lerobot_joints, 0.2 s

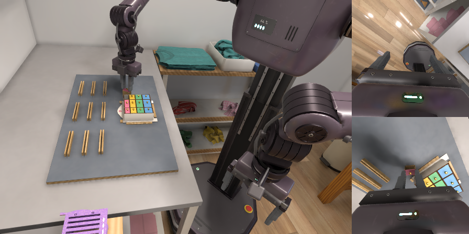R joints 85 99 -119 112 -58 -11 79, 277 -461 66, 0 0 -100, -35 94 0, 24. L joints 81 46 -102 110 -75 -12 153, 407 176 111, 0 0 -100, 0 -100 0, 110. Torso joints 806. Base. Camera 771 192 564, -63 -47 -62, -67 73 14
{"right_j1.pos": 85.5, "right_j2.pos": 99.4, "right_j3.pos": -118.7, "right_j4.pos": 112.3, "right_j5.pos": -58.4, "right_j6.pos": -11.4, "right_j7.pos": 79.3, "right_grip.pos": 22, "left_j1.pos": 81.4, "left_j2.pos": 46.2, "left_j3.pos": -101.6, "left_j4.pos": 110.2, "left_j5.pos": -75.2, "left_j6.pos": -11.7, "left_j7.pos": 153.1, "left_grip.pos": 100, "t1.pos": 805.9, "forward.pos": 0.0, "left.pos": 0.0, "turn_left.pos": 0.0}

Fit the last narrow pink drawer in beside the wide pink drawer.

{"right_j1.pos": 85.1, "right_j2.pos": 99.5, "right_j3.pos": -119.1, "right_j4.pos": 112.2, "right_j5.pos": -57.5, "right_j6.pos": -11.5, "right_j7.pos": 79.0, "right_grip.pos": 0, "left_j1.pos": 81.4, "left_j2.pos": 46.3, "left_j3.pos": -101.6, "left_j4.pos": 110.3, "left_j5.pos": -75.1, "left_j6.pos": -11.7, "left_j7.pos": 153.2, "left_grip.pos": 100, "t1.pos": 805.9, "forward.pos": 0.0, "left.pos": 0.0, "turn_left.pos": 0.0}
